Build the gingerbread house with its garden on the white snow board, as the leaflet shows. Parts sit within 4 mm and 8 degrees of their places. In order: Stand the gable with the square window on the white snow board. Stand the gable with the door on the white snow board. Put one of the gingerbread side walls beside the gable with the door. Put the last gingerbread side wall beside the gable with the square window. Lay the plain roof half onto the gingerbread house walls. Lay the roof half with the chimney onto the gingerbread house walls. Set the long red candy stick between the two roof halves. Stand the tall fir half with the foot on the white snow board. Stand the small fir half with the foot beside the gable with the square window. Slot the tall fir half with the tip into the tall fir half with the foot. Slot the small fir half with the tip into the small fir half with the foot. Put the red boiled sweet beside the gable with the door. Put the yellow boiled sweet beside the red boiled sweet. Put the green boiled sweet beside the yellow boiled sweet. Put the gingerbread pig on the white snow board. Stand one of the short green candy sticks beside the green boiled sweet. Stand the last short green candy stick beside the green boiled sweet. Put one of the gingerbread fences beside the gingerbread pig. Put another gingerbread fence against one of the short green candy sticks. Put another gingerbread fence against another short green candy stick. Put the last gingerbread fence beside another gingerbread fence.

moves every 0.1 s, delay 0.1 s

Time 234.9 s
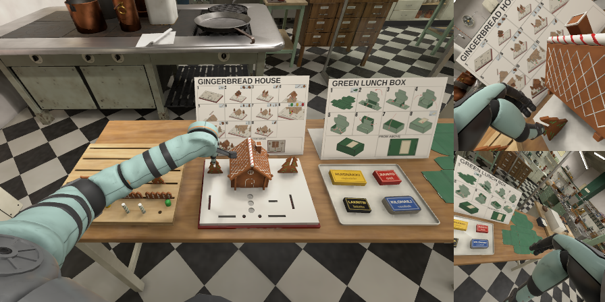C546 R625552282499600499573501569081t513490603i518589604m503590605e625520194 L487632371499600503495503400023t513479605i518443605m503443606e422598309

Lt500501500i500498500m500501499
Lt500507501i499491502m501508494
Lt500519501i497479501m501516481
Lt500527500i496474499m501517469
Lt500525498i496478497m502510468
Lm501505477
Lm500502491
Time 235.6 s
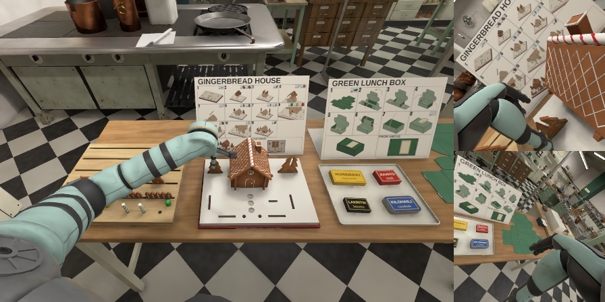C546 R625552282499600499573501569081t513490603i518589604m503590605e625520194 L487632371499600503495503400056t513507604i514414605m505462570e422598309

Lm500501495
hold
hold
hold
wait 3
L494493501t500491501i499504501
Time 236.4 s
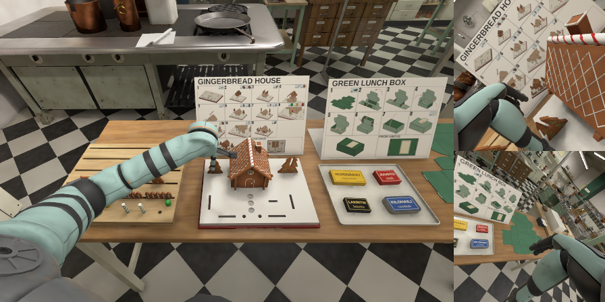C546 R625552282499600499573501569081t513490603i518589604m503590605e625520194 L487632371499600503495503400060t513510603i513413604m505463563e422598309

L487487504t500486501i499509501
L474488509t500485501i500512501
L462491514501499500500t500487500i500508499
L454492516t500487500
L452492517501499499500t500487500i500505499
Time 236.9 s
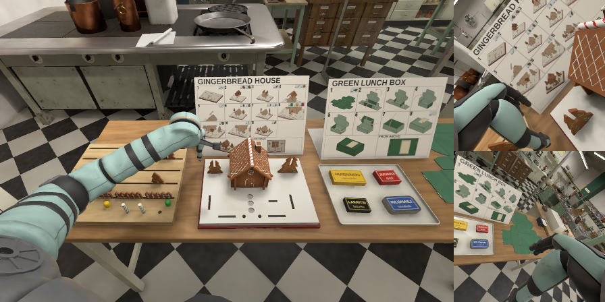C546 R625552282499600499573501569081t513490603i518589604m503590605e625520194 L472627377499600504496504400033t513491604i513427605m505463563e411593307

L452492518502498499500t500488500i500510500
L452493517t500491500i500512500
L454494516501499500500t500493500i500512500
L459495515502499500500t500498500i500506500
L469500511t500497500i500506500
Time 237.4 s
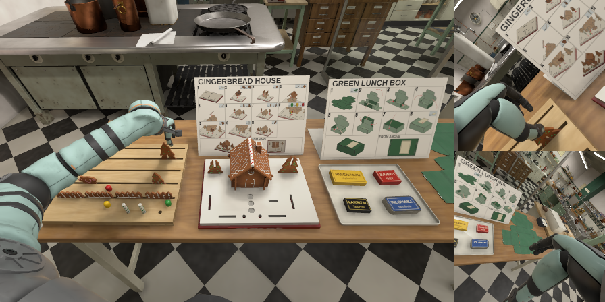C546 R625552282499600499573501569081t513490603i518589604m503590605e626520194 L446624387500600507498507400013t513478605i513441606m505463562e399585303

L481505506501499500500t500499499i500503499
L492504502t501494498i501507498m500500498
L498500500t500501500i500501500m500500499
Lt500497500i500504500
Lt500494499i500506499m500500498
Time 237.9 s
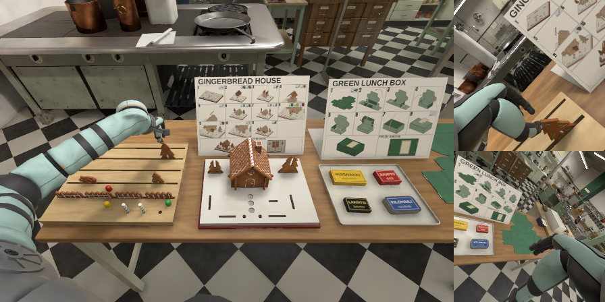C546 R625552282499600499573501569081t513490603i518589604m503590605e626520194 L441626389500600507499507400008t513475604i513446605m505463561e397585301

Lt500501500i499500500m500500501
Lt500503501
L500499499
L501499499
hold
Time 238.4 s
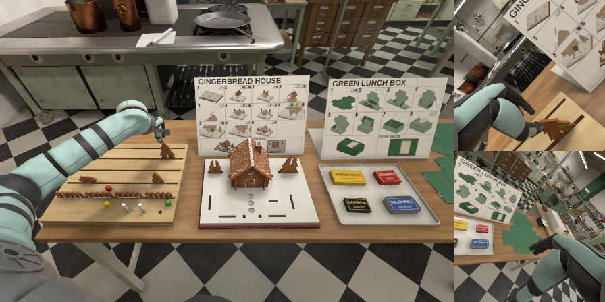C546 R625552282499600499573501569081t513490603i518589604m503590605e626520194 L442626389500600507499507400009t513476605i513446605m505464562e398585301

hold
hold
L499504498
L499510498
L499512499
L499511499
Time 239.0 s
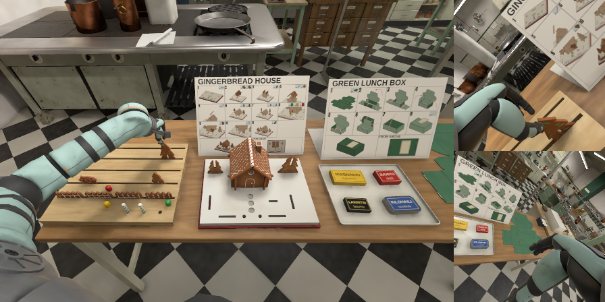C546 R625552282499600499573501569081t513490603i518589604m503590605e626520194 L442629389500600507499507400009t513476605i513446605m505463562e398587301

L500506499
hold
hold
hold
Lt500494500i501504501
hold
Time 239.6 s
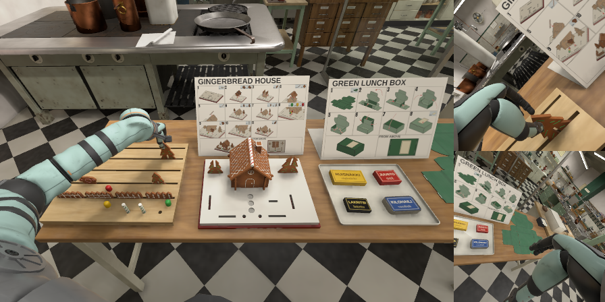C546 R625552282499600499573501569081t513490603i518589604m503590605e626520194 L442632389500600507499507400008t513475605i513446605m505463562e399587301

Lt500494500i501505500
Lt500495500i501507500
Lt499495500i500507500
Lt500495500i501507499
Lt500497499
